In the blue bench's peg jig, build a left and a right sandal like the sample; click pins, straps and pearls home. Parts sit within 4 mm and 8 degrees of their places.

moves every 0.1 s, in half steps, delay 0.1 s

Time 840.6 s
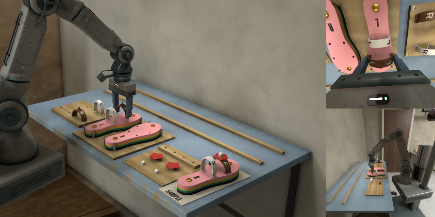C521 R467662653500600500434500575072e407551615

hold
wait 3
R500504500
R500508500503500499500
R500512500
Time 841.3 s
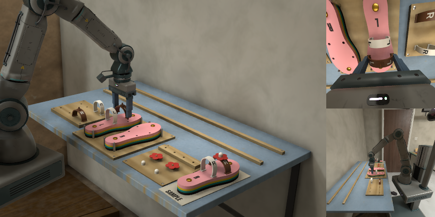C521 R467662654500600500434500575072e407551615

R501514498503500499500e508502494
R501512498e510502495
R501508498
R499508502
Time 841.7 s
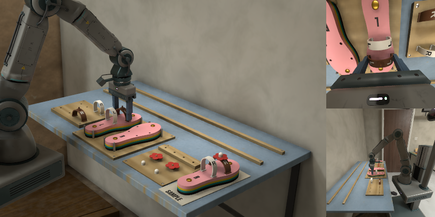C521 R467665653501600501434500575072e409551614

R499508502
R500508500
R500512500
R500516500
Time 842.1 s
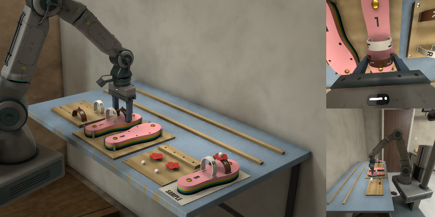C521 R467666653501600501434500575072e410551615

R500518500
R499520502
R499522502
hold
hold
